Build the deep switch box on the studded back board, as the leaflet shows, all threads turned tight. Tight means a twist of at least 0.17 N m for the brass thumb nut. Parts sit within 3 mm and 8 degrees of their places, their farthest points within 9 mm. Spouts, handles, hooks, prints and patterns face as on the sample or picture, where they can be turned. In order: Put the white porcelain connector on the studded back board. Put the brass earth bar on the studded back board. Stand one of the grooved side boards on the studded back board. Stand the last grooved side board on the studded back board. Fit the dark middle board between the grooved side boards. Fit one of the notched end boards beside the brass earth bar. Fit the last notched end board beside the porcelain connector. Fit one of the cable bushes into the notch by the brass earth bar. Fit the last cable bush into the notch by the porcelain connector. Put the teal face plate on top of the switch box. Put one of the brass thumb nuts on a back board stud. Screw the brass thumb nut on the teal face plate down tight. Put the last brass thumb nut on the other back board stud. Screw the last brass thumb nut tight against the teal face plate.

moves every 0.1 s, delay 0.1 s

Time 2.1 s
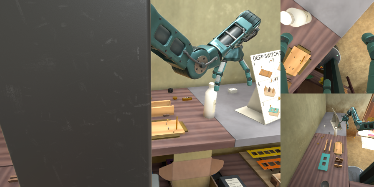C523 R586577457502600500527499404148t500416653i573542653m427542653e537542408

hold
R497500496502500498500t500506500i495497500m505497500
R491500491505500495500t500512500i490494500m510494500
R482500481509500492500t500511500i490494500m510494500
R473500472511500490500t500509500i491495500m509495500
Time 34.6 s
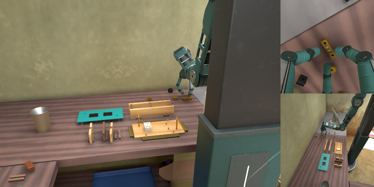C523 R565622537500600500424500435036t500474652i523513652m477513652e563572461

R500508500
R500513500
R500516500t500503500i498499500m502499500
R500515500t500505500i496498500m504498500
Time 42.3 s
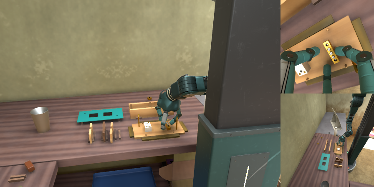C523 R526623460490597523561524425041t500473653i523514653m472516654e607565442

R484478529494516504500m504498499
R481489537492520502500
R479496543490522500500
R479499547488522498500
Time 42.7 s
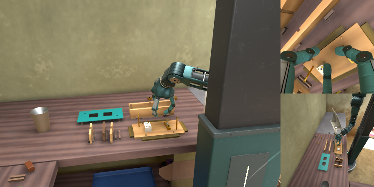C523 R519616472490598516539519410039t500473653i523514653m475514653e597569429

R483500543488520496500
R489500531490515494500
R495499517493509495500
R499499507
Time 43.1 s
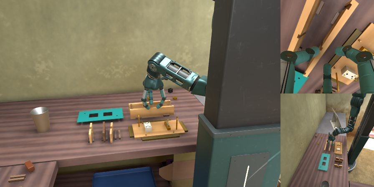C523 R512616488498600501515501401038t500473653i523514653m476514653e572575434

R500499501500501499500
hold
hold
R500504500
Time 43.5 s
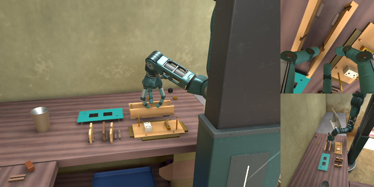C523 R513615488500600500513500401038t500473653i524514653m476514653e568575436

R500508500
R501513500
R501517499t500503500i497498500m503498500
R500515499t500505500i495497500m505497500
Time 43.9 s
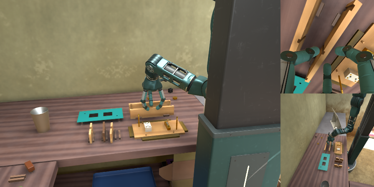C523 R513619488500600500514500401038t500473653i523514653m476514653e569575435

R500510500t500505500
Rt500505500i495497500m505497500
Rt500505500i495497500m505497500
R500500500t500505500i495497500m505497500
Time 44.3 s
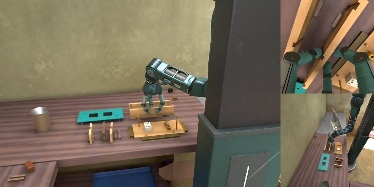C523 R513623488500600500514500401026t500479653i518510653m481511653e570575435

Rt500505500i495497500m505497500
Rt500505500i495497500m505497500
Rt500500499i499499499m506497499
Rt500500499m506496499
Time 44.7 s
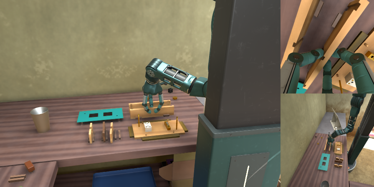C523 R513623488500600500514500401017t500483653i514508654m485508654e570575435

Ri500500499m507496499
Rm506496499
Rm507496499
Rm507496498
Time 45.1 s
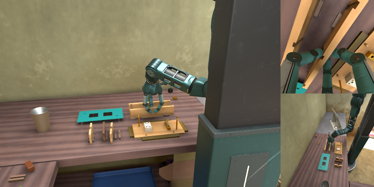C523 R513623488500600500514500401015t500481653i514508652m489506654e570575435

Rt500505498i496498498m507496496
R500497500t500508497i492495496m510494493
R500494500t500510496i490494495m512493492
R500488500i493496496
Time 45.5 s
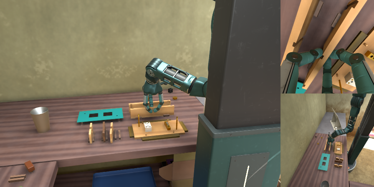C523 R513622488500600500513500401011t500481653i510506651m491505653e570575435

R500484500i495497497
R500485500i496498498
R500491500m510494494
R500496500
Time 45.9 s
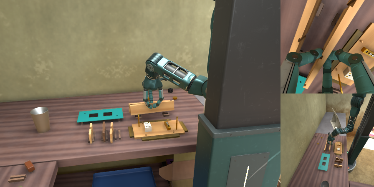C523 R513617488500600500514500401009t500481653i508505650m492505653e569575435

hold
hold
hold
R499492494502500504500
R499484486505500508500i498498499m510493494
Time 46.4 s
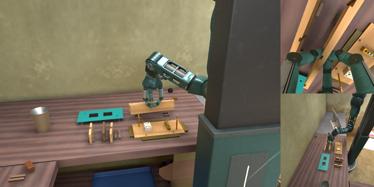C523 R513616488500600500514500401009t500481653i508505650m492505653e568575436

R499476473507500512500m510493494
R499472462508501516500m510493494
R500479456508501516500m509493494
R501490458506501514500m509492494
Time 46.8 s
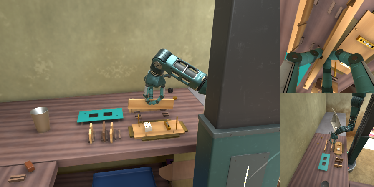C523 R511607478483598510512512401009t500481653i509505650m492505653e581574431

R500498470503501509500m509492494
R500500482m509492494
R499501492499500501500m509492494
Rm509492494
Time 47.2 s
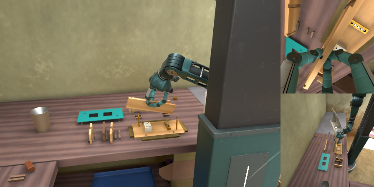C523 R512604465470594516508519402009t500481653i509505650m492505653e594571435

Rm509492494
Ri498498499m509492494
Ri498498499m509492494
Ri498498499m509492494
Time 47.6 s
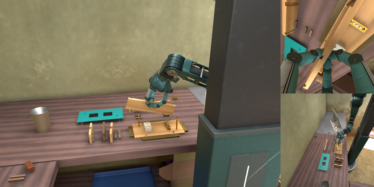C523 R511604464470594515509519402009t500481653i509505650m492505653e594571435

Ri498498499m509491494e503492500
Ri498498499m509491494e505486500
Rt500510495i498498499m509491494e505482500
Ri498498499m509491494e505481500
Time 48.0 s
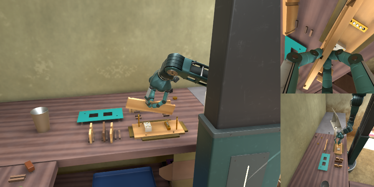C523 R511604464470594515509518402009t500481653i509505650m492505653e595568435

Ri498498499m509491494e504480500
Ri498498499m508491494e504481500
Ri499498499m508491494e503483500
Ri499498499m508491494e502487500
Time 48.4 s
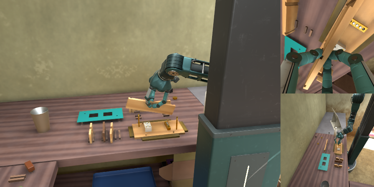C523 R511604464470594515509518402009t500481653i509505650m492505653e596560435

R500499500i499498499m508491494
Ri499498499m508491494
R500499500i499498499m508491494
Ri499498499m508491494
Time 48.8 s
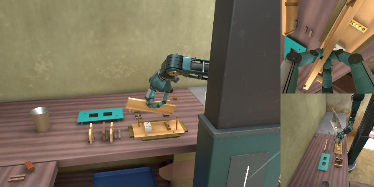C523 R511604464470594515509519402009t500481653i509505650m492505653e596557435

Ri499498499m508491494
Ri499498499m508491494
R500499499i499498499m508491494
R502493495i499498499m508491494
R503486488500501499500i499498499m508491494
R506481477498501495500i499498499m508491494
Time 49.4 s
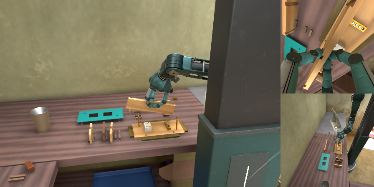C523 R512603464470594515509519402009t500481653i509505650m492505653e596557436

R509481468496501490500i500498499m508491494
R511493465495501486500i500498499m508491494
R510509468495502484500i500498500m508491494
R508525477495501485500i500498500m508491494
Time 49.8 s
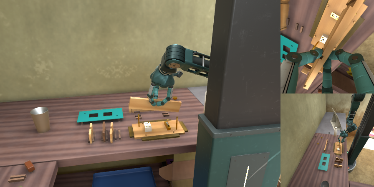C523 R516597452481598512509514401009t500481653i509505650m492505653e590558442

R505534486496501489500i499498500m508491494
R502536494498500494500i499498499m508491494
R501533498i499498499m508491494
R501524500i500498499m508491494
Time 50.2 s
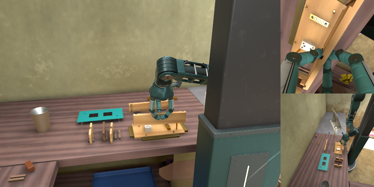C523 R518610445498600507509508401009t500481653i509505650m492505653e584560441

R500515500i500498500m508491495
R500507500i500498500m508491494
Ri500498500m508491494
Ri499498499m508491494
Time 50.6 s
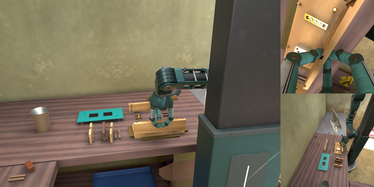C523 R518617445498600507509507401010t500481653i509505650m492505653e585560441

Ri499498499m508491494
R500499500i500498499m508491494
R500498500i500498499m508491494
Ri500498500m508491494
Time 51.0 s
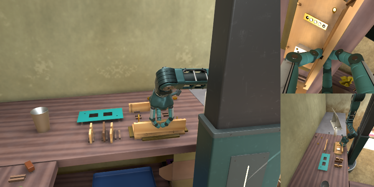C523 R518617445498600507509507401009t500481653i509505650m492505653e585560442

R499499500499501499500i500498500m508491494
R499501501498501498500i500498500m508491494
R500501501497500498500i500498499m508491494
R500501500498500498500i500498499m508491494
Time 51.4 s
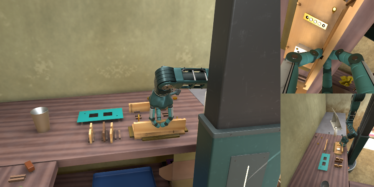C523 R518617445499600506509506401009t500481653i509505650m492505653e584560441

Ri500498499m508491494
Ri500498500m508491494
Ri500498500m508491494
Ri500498500m508491494
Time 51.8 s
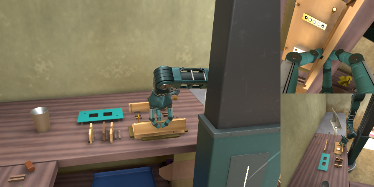C523 R518618445501600504509504400009t500481653i509505650m492505653e584560440

R500500501499500500500i500498499m508491494
R500501501i500498499m508491494
R500503500i500498499m508491494
R500506499i500498500m508491494
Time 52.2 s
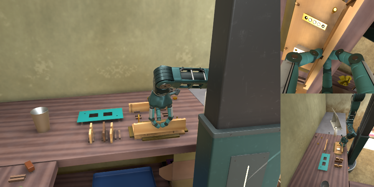C523 R518618445501600503509503400009t500481653i509505650m492505653e584560440

R500507500i500498500m508491494
R500506500500500501500i500498500m508491494
R500505500t499510496i500498500m508491495
R500503500t499510496i500498500m508491495
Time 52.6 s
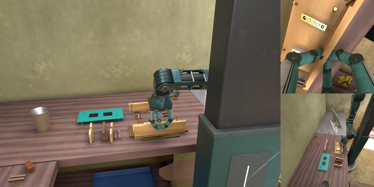C523 R518620445500600503509503400009t500481652i509505650m492505653e584560440

Rt500508497i500498500m506493496
R500500500t500503499i500499500m502498499
R500499500t500499500i501500500m499500500
Rt500499500i501501500m499501500
Rt500498500i502501500m498501500
Rt500498499i503502500m498501499
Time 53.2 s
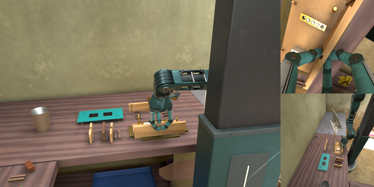C523 R518621445500600503509503400012t500479653i510506650m490506653e584560440

Rt500495499i506504500m493504499
Rt500493499i509505501m486508499
Rt500495500i509505502
Rt500499500m492504500
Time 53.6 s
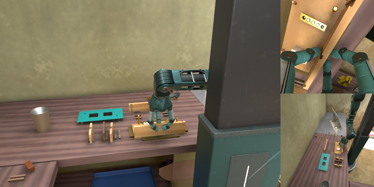C523 R518621445500600503509503400028t500473652i516510651m482510652e584560440

Rt500502500i504502501m498501500
hold
hold
R500495500
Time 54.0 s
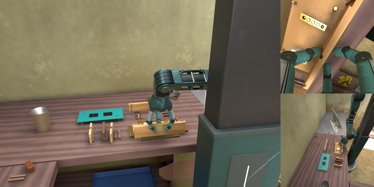C523 R518621445500600503509503400034t500474652i521512652m478513652e584560440

R500488500t500499500i502501500m499501500
R499480504502500504500
R497475511505500509500
R494481522506499513500
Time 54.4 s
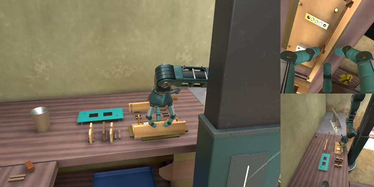C523 R518614446496600505509505401037t500473652i523513652m477513652e585560441

R491490533507499514500
R490497543507499512500
R489499548506499509500
R489500551504499505500
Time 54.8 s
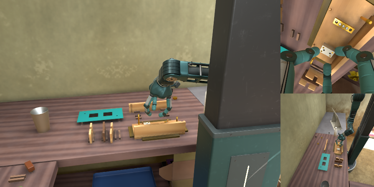C523 R513610461478597514508516402037t500473652i523513652m477514652e593558438

R490501553503499501500
R493502556501499497500
R495503557498499494500
R498507556495499491500
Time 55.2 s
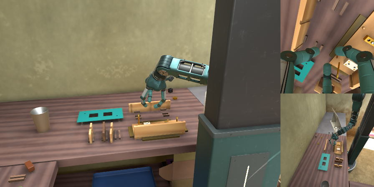C523 R510611483479597515510517402037t500473652i523513652m477514652e585560429

R500512553493498488500
R501511541492499488500
R500506526492500488500
R500502513495500492500
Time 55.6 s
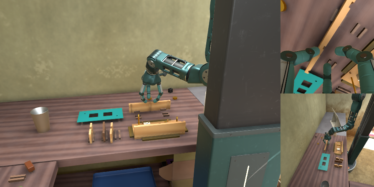C523 R510615503494600504513504401037t500473652i523513652m477514652e566562437

hold
hold
R501500499500500500500
hold
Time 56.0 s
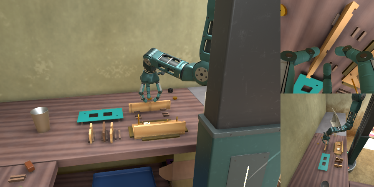C523 R510615504499600501514501401037t500473652i523513652m476514652e561561442

hold
R499502500
R500506500
R500511500
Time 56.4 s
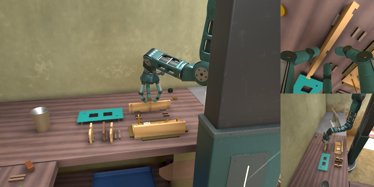C523 R510616505500600500514500401037t500473652i523513652m476514652e561561442

R500516500t500501500i499500500
R500515500t500504500i496498500m503498500
R500511500
R500506500t500504500i496498500
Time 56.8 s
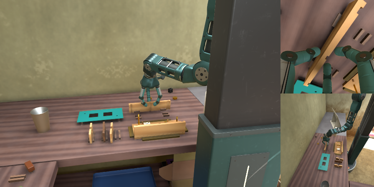C523 R510622505500600500514500401034t500475652i522512652m478513652e561561442

Rt500504500i496498500m503498500
Rt500504500i496498500m503498500
Rt500504500i496498500
Rt500504500i496498500m503498500
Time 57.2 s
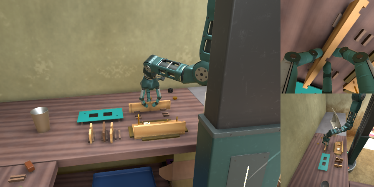C523 R510623504500600500514500401024t500480652i517510652m481511652e561561442

Rt500504500i496498500m503498500
Rt500499500i501500500m503498500
Rm504498501
hold
Rm504497500
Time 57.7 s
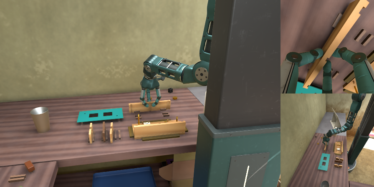C523 R510623505499600500514500401021t500481653i516509653m484509653e561561442

Rm506497499
Ri499499500m502499499
R500498500t500505498i495497498m505497497
R500495500t500508497i491495496m508495495
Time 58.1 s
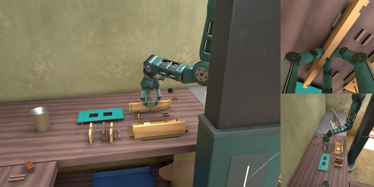C523 R510623504499600500514500401020t500480653i517510653m487507653e561561442

R500489500t500509496i491495495m509494494
R500484500t500508497i493496497
R500485500i494497497m509495495
R500489500
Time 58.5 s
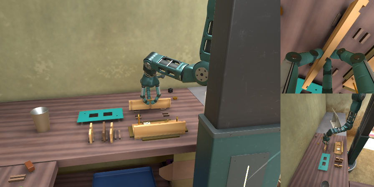C523 R510619504499600500514500401014t500481652i512507650m489506651e561561442

R500494500
hold
hold
R501498494503500502500
